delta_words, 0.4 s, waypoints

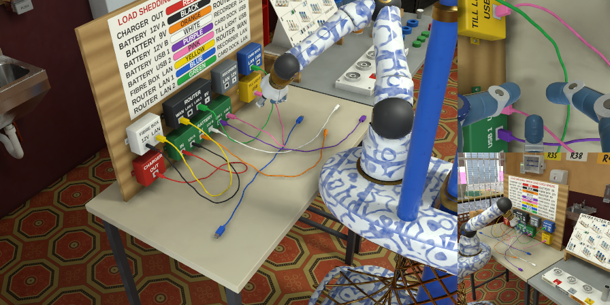R 65 824 1393, -21 76 61, 21 65 -73, 28, tips 0 -22 147, 19 10 146, -19 11 147. Base. Camera 975, -5 60 80, 100 8 0

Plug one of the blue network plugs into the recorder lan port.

R right 60 down 19 away 36 tipnear 15 cw 23 tipright 2t500500500m500500500
